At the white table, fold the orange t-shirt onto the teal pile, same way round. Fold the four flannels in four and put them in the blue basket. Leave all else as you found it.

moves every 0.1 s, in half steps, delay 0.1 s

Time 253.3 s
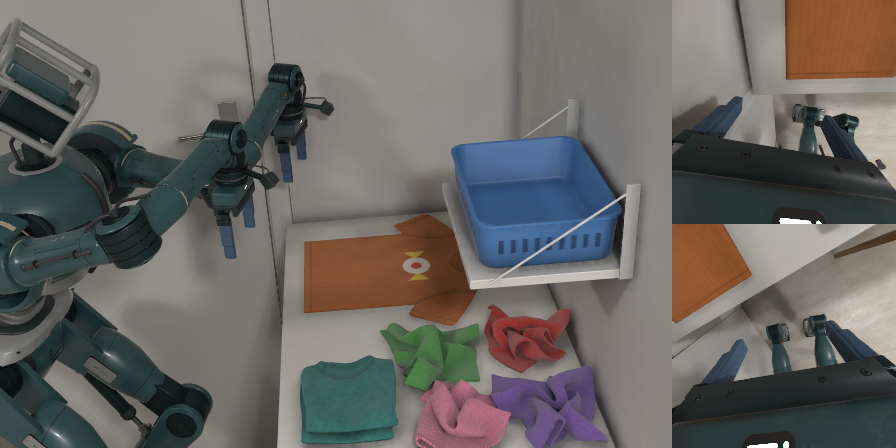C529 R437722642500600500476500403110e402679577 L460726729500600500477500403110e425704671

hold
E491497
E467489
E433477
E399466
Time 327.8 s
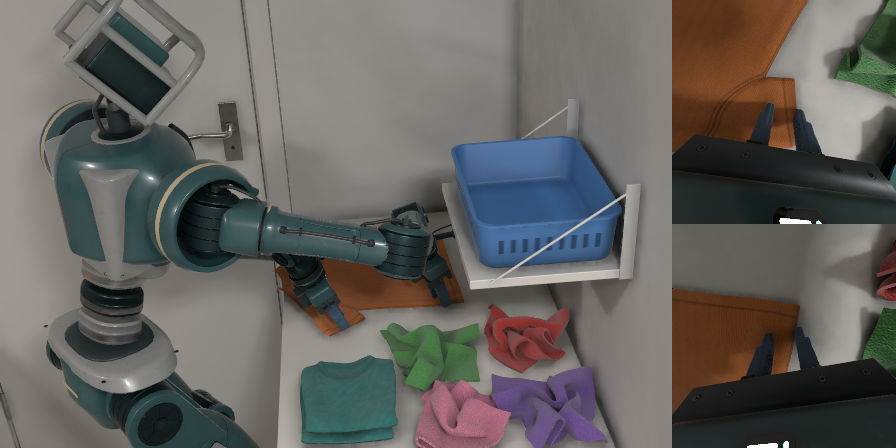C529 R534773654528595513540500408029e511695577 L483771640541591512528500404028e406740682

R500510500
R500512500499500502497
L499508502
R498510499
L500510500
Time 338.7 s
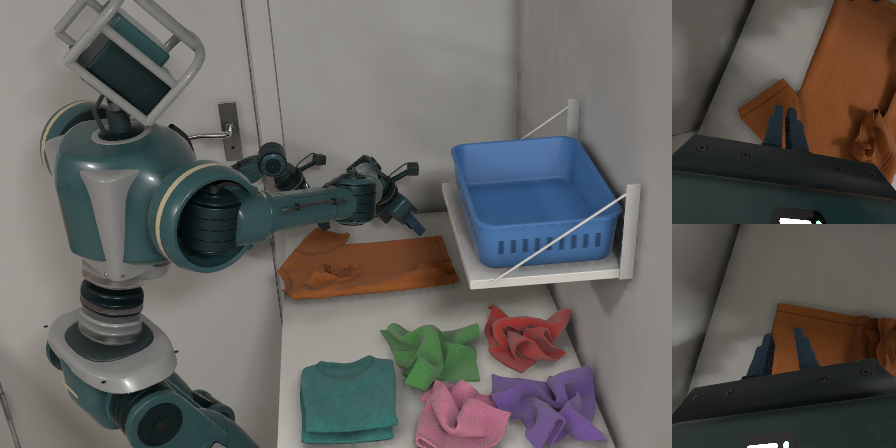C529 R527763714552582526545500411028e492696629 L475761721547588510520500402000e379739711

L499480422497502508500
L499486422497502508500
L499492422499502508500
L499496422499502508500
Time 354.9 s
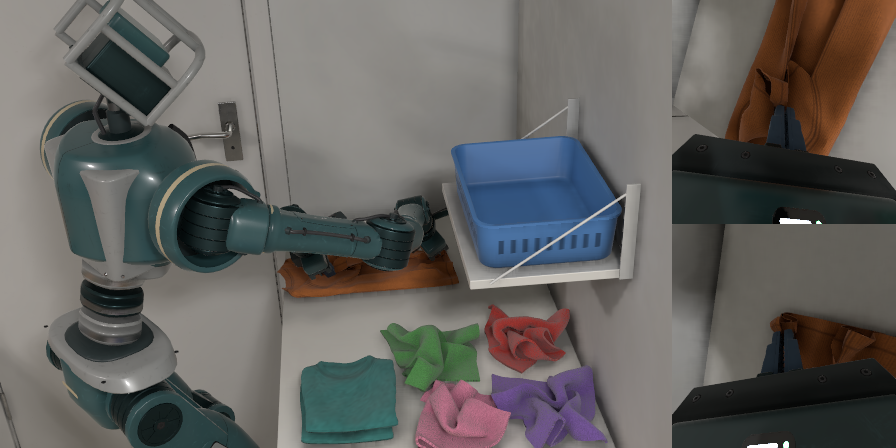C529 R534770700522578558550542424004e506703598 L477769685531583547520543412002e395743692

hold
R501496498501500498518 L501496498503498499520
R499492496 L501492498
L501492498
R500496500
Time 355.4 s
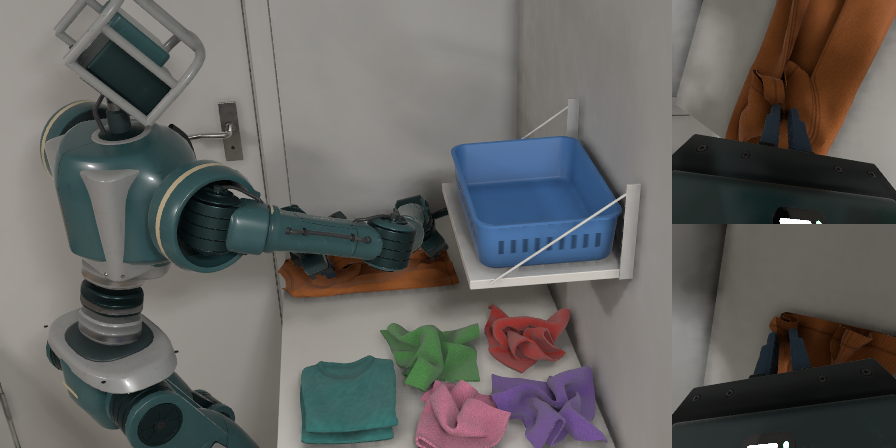C529 R534769699523578558551542424022e507703597 L477768684531582548521544412021e396743692

hold
hold
hold
hold
R499492497496504499500 L500490494496502499500
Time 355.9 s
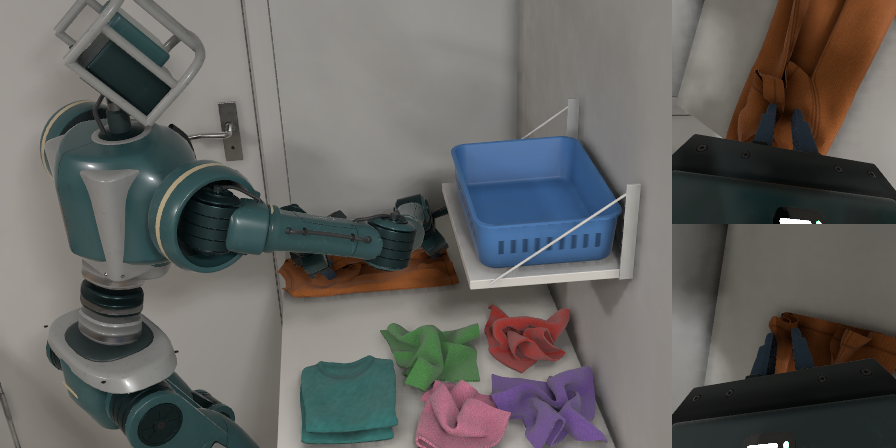C529 R534769699523578558550541424022e507703597 L477767684531582548521543412022e396743692

R498480493492508497500 L499478489492504499500
R499466489487514495500 L499468489484508499500
R502462488481518494500 L501462490479510499500
R503462491479518493500 L501466498475510500500
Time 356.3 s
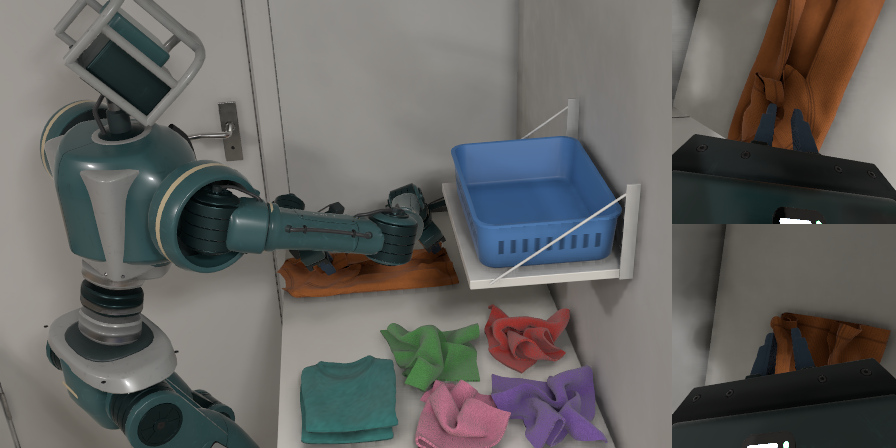C529 R534763697530582549545533417022e508698599 L477761682534586538517534407022e396742693

R503466492481518494500 L500472506473510499500
R504472493480520495500 L500478519473512499500
R504476495480520495500 L499480529473512499500
R506480494480518495500 L497484539473510499500
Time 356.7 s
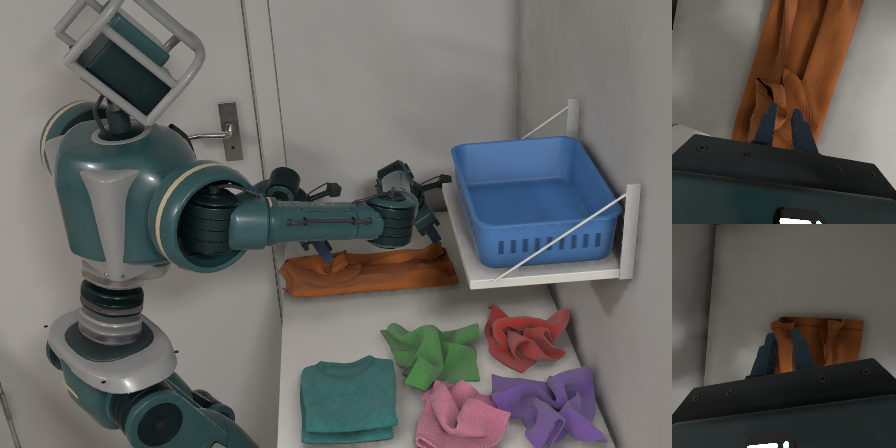C529 R535757696539586532534519408022e507693605 L477756685537591518509516402022e394742696

R506486494482516496500 L496488543475510500500
R506490496484514497500 L497494539481508500500
R505496498490510499500 L500496532487504500500
R505498498494504498500 L501498517494502500500
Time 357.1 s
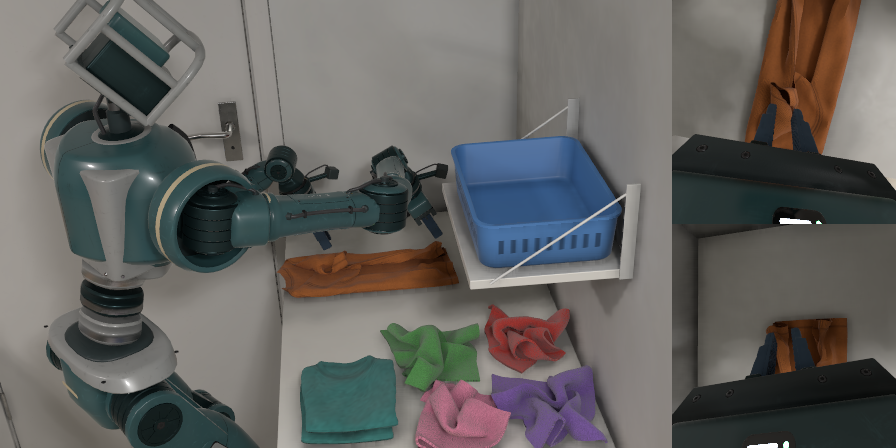C529 R536754695544588519525508403022e505691611 L477754693538593502503501400022e391741701

hold
R500500500500500500500
L500502500500500500500
R499500502500500500478 L500502500500500500478
R494502506499502502500 L497500503
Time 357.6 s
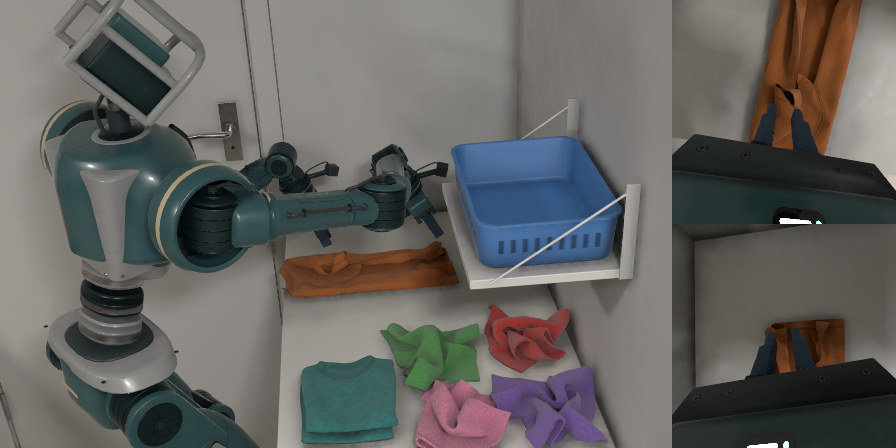C529 R536754695544588518524508403022e505691612 L477754694538593501503500400021e391741701

R485502512499504504500 L495500509
R474504521496504507500 L492502516499500502500
R468506527493506508500 L490506522
R465508528492508510500 L490510524499500502500
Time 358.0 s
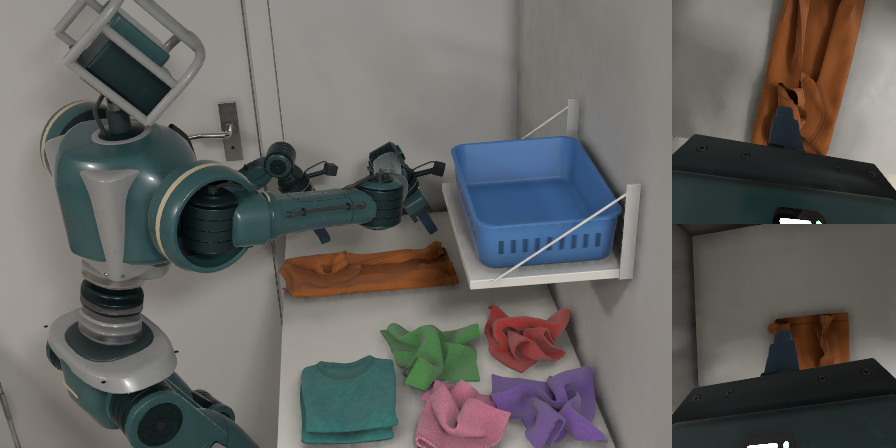C529 R532755698541590514521506402000e502691618 L475755697537593501503500400000e389741702

R464512526494510513500 L490514524499500502500
R467518523492510516500 L491520520499500504500
R468526519490512516500 L492526518501500504500
R475534511492508510500 L494534513
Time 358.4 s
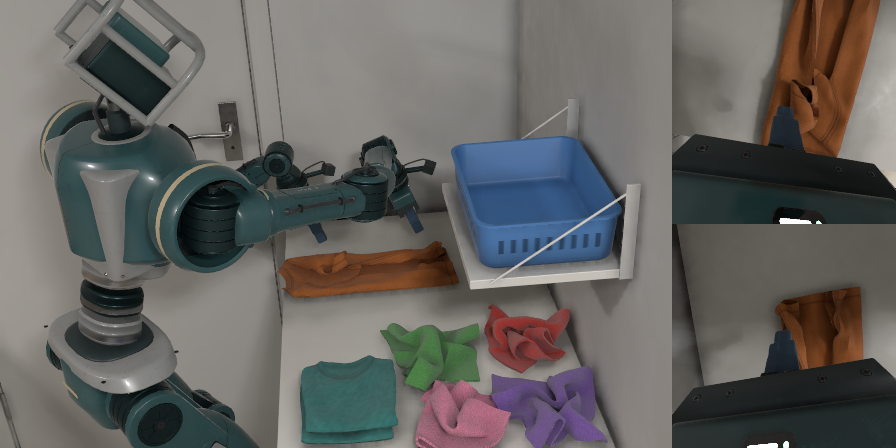C529 R526758703533594507514502401000e494693627 L474758701535594500503499400000e387741704

R480542502 L494540506
R492544497 L497540501
R496544499 L497538501
R498536499 L497532501
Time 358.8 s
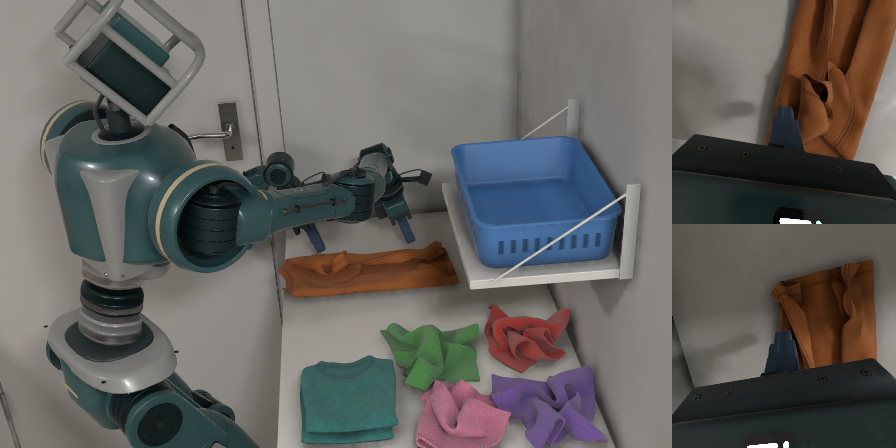C529 R522766703531595504511500401000e490697630 L473766702534594501503500400000e383743703

R498526499 L500524500
R498514499 L500512500
hold
L500500500
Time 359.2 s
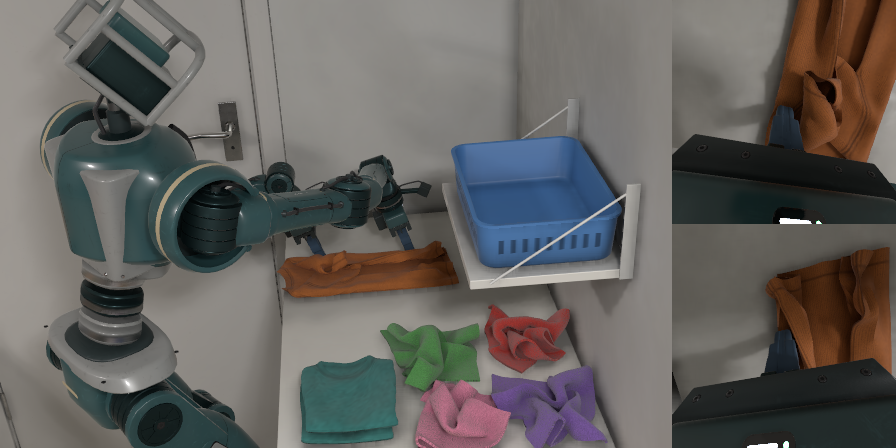C529 R522771703531595504511500401000e489699631 L473770702534594501503500400000e382743703

hold
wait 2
R502502501 L500502500
L500504500
R500504500
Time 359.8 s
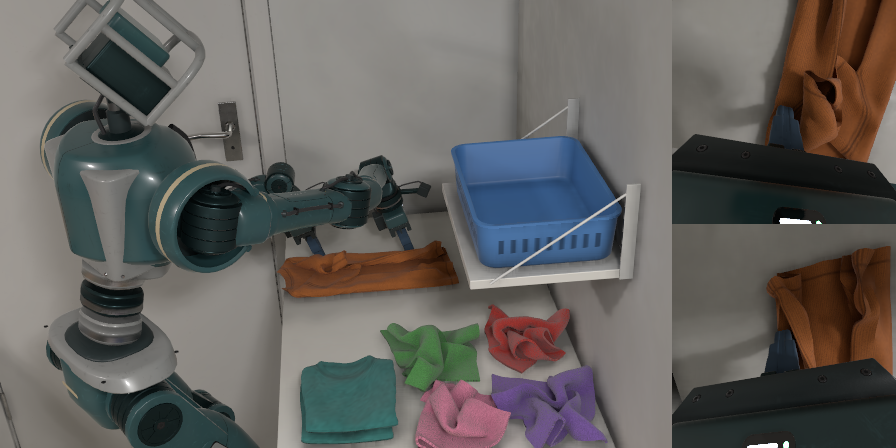C529 R522771703531595504511500401000e489699631 L473770702535594501503500400000e382743702

L500504500
R500504500 L500504500
R500504500 L500506500
hold
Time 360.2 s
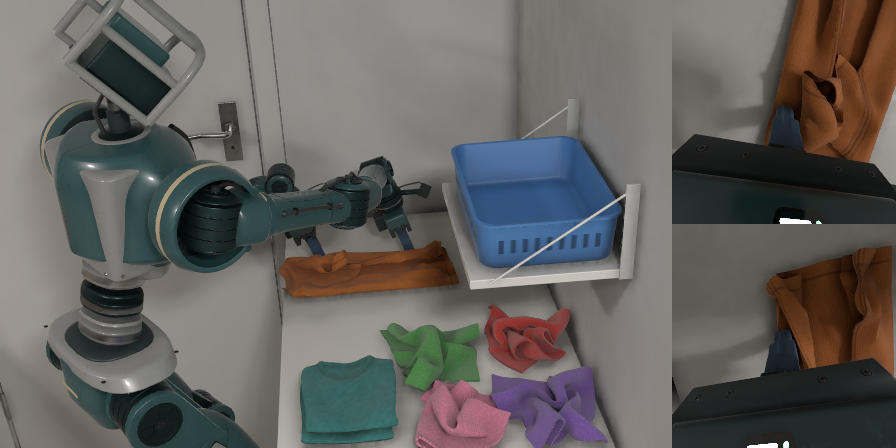C529 R522772703531595504511500401000e489699631 L473771702535594501503500400000e382743702

R500504500
hold
R500504500
hold
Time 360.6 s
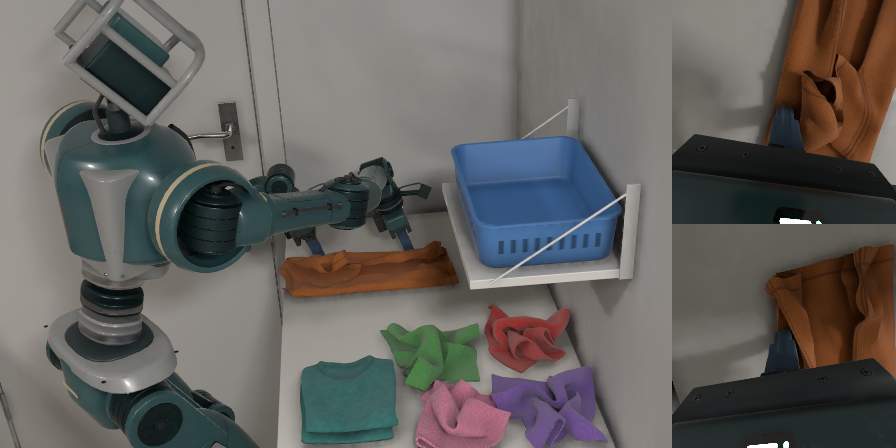C529 R522772703531595504511500401000e489699631 L473771702535594501503500400000e382743702

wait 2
R501504498500500500540 L499504497499500502540
R500504487500500500540 L500504487497500501540
R503504473497500501540 L500504475496500501540
R506502470496500501540 L501504471496500501540
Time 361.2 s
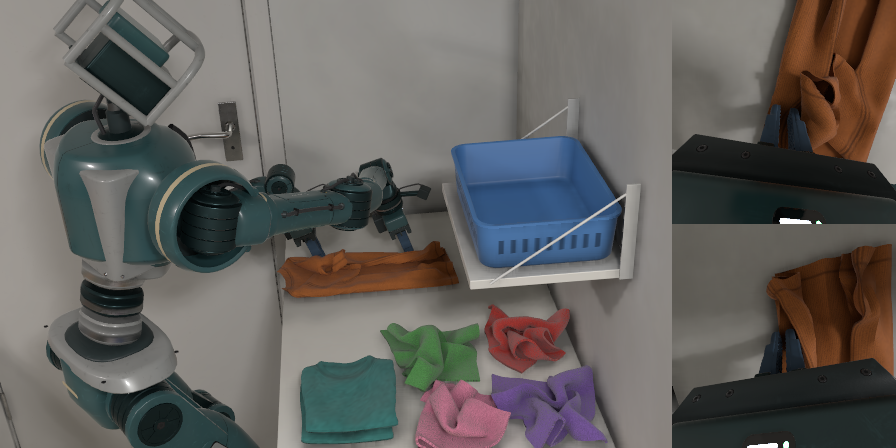C529 R522772700531595503512500401021e491699628 L473771699535594500503499400026e382744701

R505502474496500501540 L500504475494500500540
R503502480496500499500 L499504478494500500540
R504502482496502499500 L501504479494500500540
L500504481497500501540
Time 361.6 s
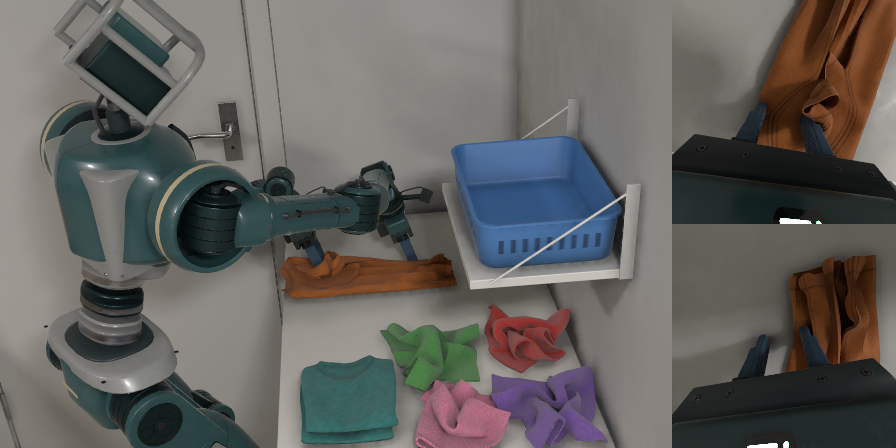C529 R523772697531595501511497401052e494699625 L473771695535594496503495400057e382745699

L499504483499500502540
L499506483499500502538
R501502498 L500504481
L498504480
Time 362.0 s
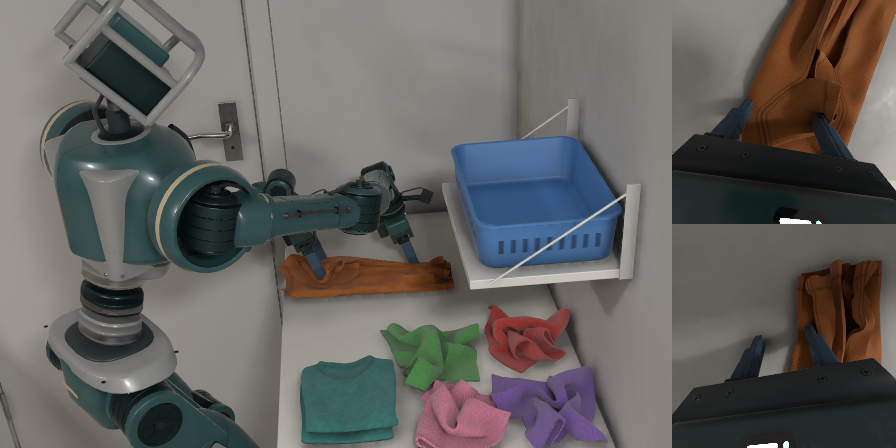C529 R523772696531595501511497401056e494699625 L473770691535594496502495400093e383745698

L499504483
L499506489
R502504501 L498506493497498501497
L499504496
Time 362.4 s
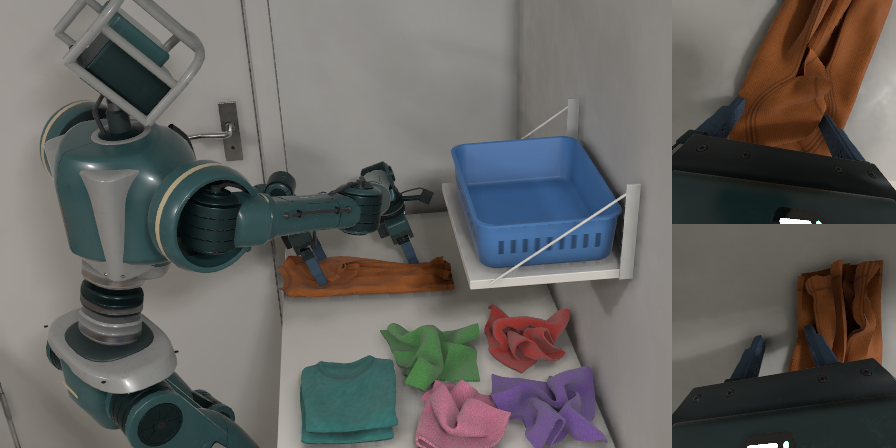C529 R523772696531595500511497401056e494699625 L473770689535594497503496400105e383745697

L499504497497500501500
hold
L499506497
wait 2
L501506498497500501503
R500498500 L501502498
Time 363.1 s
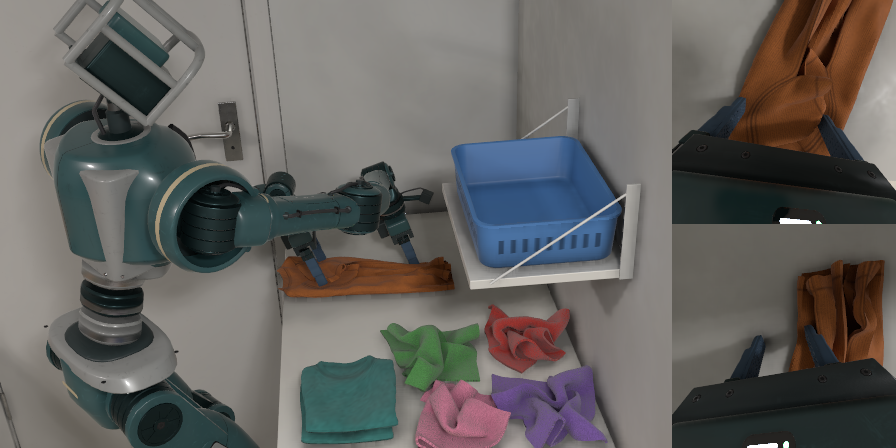C529 R523773696531595500511497401056e494699625 L473770689535594497503496400102e383745697

R500486500 L501490498
R502468501 L500472500498500499497
R504446499 L502448507
R508436496 L505434516
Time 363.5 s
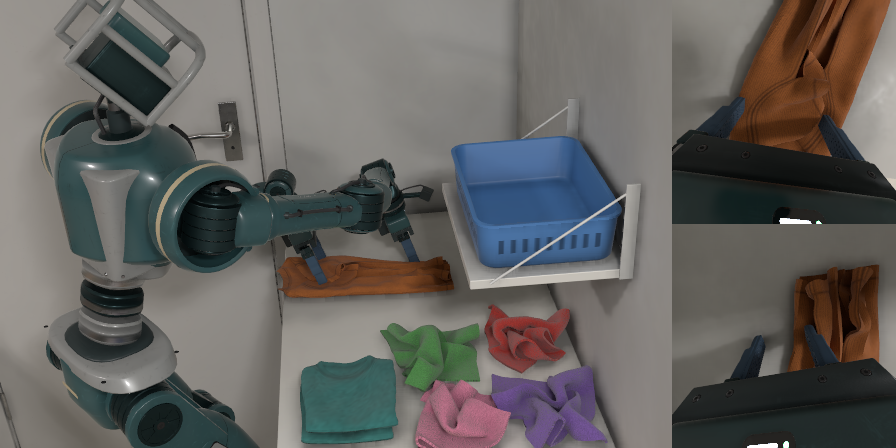C529 R523768696531595500511497401056e496696623 L473767689535594496503495400102e385745698

R520440490 L514438534
R526454486 L515454548
R529470484 L515470549
R519482487 L510482537500500500503
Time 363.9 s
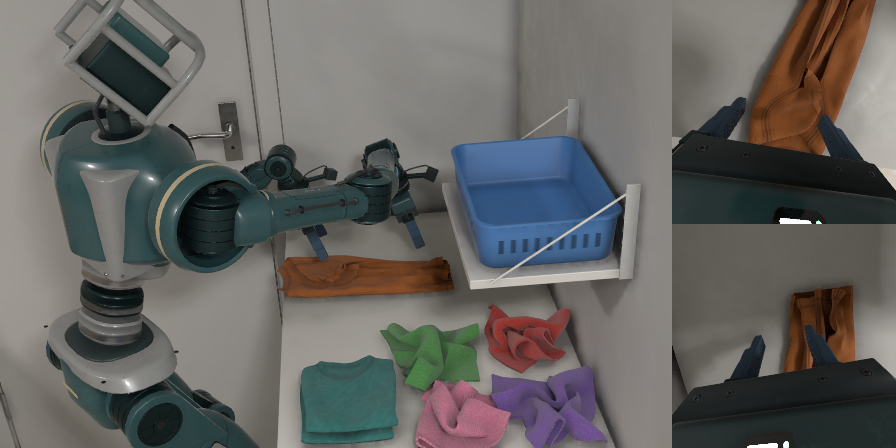C529 R527757694531595501511497401056e500691620 L475755697535594496503495400102e391740703

R511492493 L506492519
hold
hold
hold
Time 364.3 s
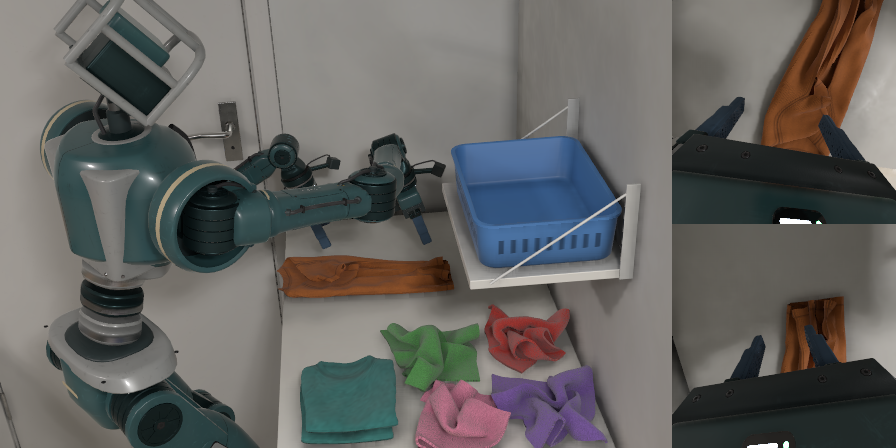C529 R529755693531595500511497401056e501690619 L476754700535594496503495400105e391739704

hold
B501500498
B504502487
B509504470
L502500501 B513506453
B515507446
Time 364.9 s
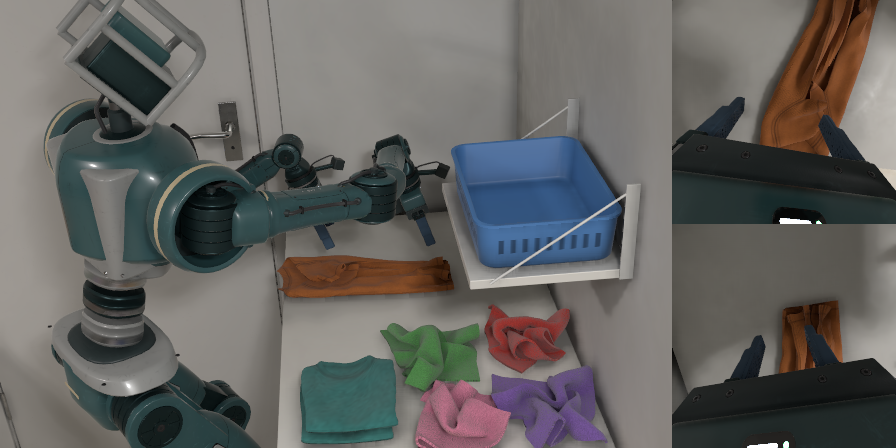C529 R534755687531595499505497400056e502690614 L482754698535594494497495400105e399739706

B514506450
B510504465
B505502484
hold
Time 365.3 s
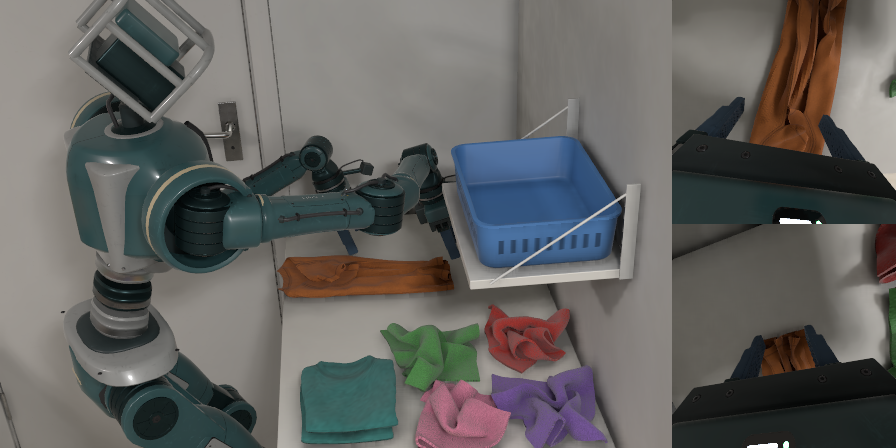C529 R545755673531595495493497400056e504690606 L495754690533594490485495401105e412739709

hold
hold
hold
R500502500 L500502500
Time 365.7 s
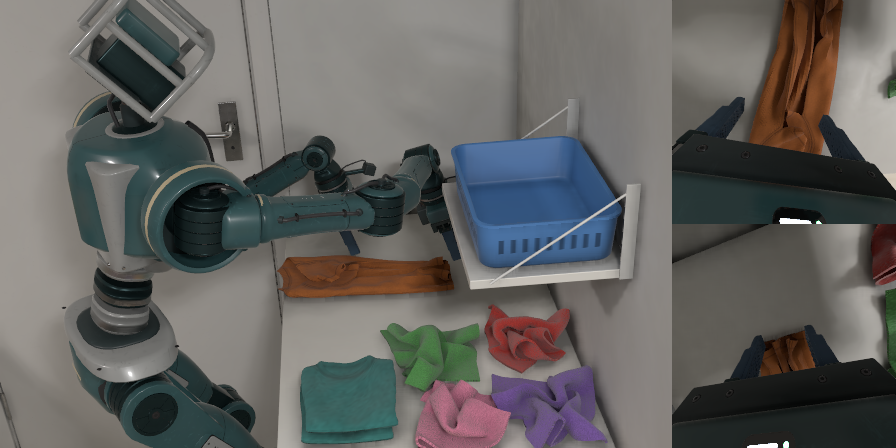C529 R545755673531595495493497400056e504690606 L494754690533594490485495401105e411739709

R500510500e500510500 L500510500e500510500
R500522500e500522500 L500522500e500522500
R500526500e500526500 L500526500e500528500
R500516500e500518500 L500516500e502518500
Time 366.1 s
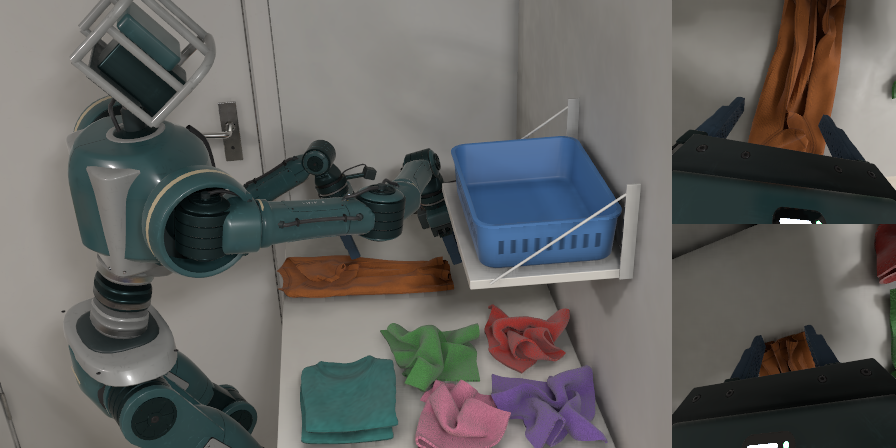C529 R545759673531595495493497400056e504694606 L494758690533594490485495401105e411743709

hold
R500500500 L500500500
hold
hold
hold
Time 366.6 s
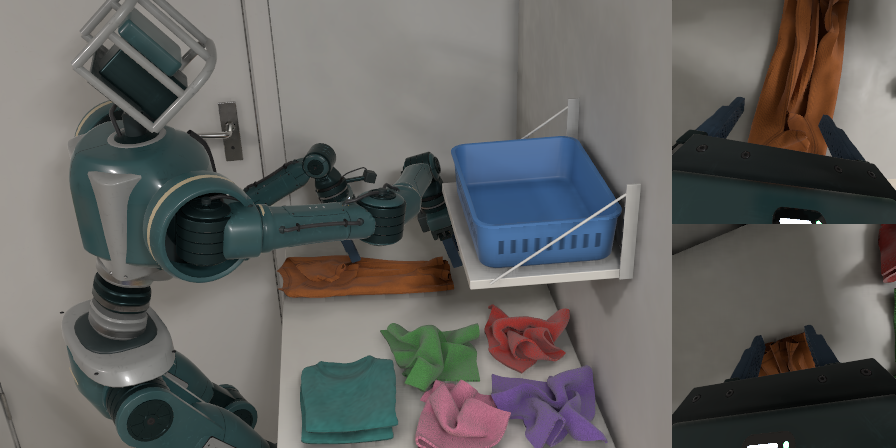C529 R545760673531595495493497400056e504695606 L494758690534594490485495401105e411744709

hold
Re496520497
Re492534497
Re492536499
Re492528501
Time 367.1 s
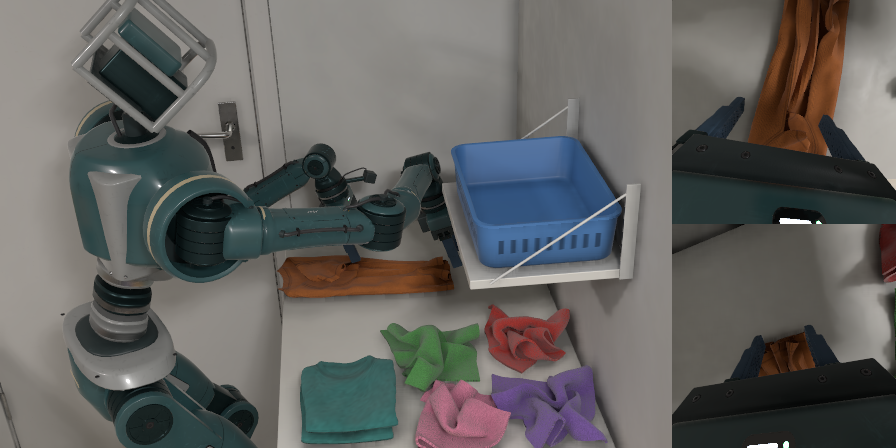C529 R545760673531595495493497400056e503700606 L494758690533594490485495401105e411744709

hold
hold
hold
R496500499502506502476 L501500504500504500460
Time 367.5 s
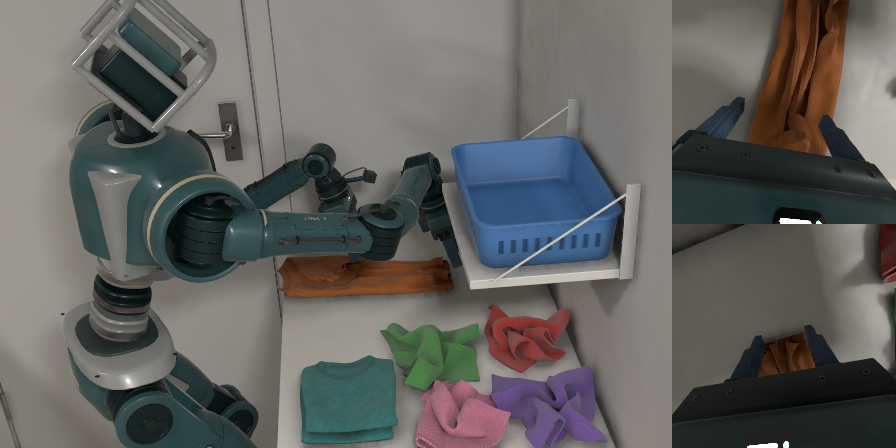C529 R545760673531595495493497400056e502702606 L494758690533594490485495401105e411744709

R492500497503514505500 L500500510500508498460
R489500494505524507500 L504500517501510496460
R487502492507530509500 L505500519501514496460
R485502490506532511500 L509498518501516496460
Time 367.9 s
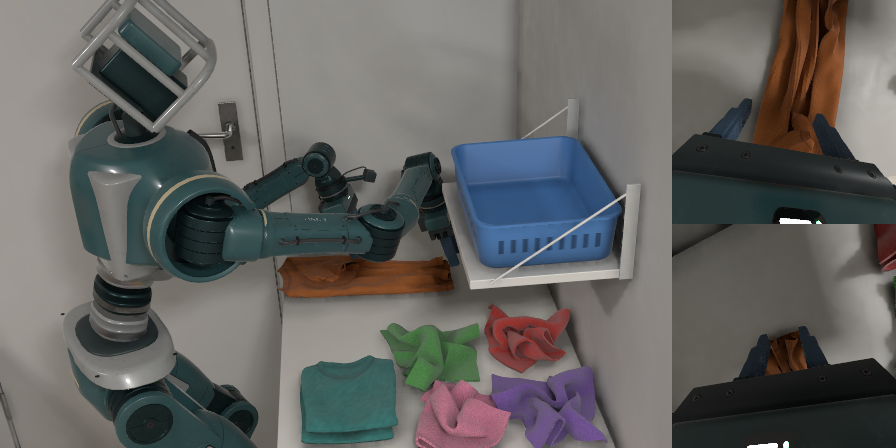C529 R543760673527596494481499402033e502702606 L495758693534593489479496402077e410743712

R485502490506532511500 L512500514501516496460
R485500492506532511500 L514500512500516498500
R485502494507534509500 L519500511500516498500
R487502494506534511500 L521498509501516496500
